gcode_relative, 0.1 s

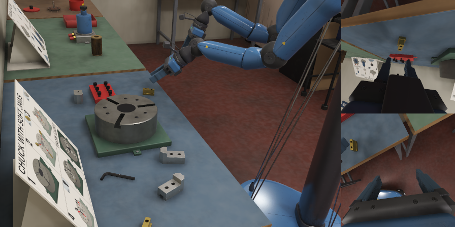R 570 -232 133, 37 9 -92, 21 -98 -2, 94. L 680 -3 83, 76 7 -64, -9 100 0, 40. Base. Camera 458 1369 685, 9 -87 -49, -99 -14 6

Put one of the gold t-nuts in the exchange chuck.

T2 G91 G1 X2.0 Y0.5 Z-4.1
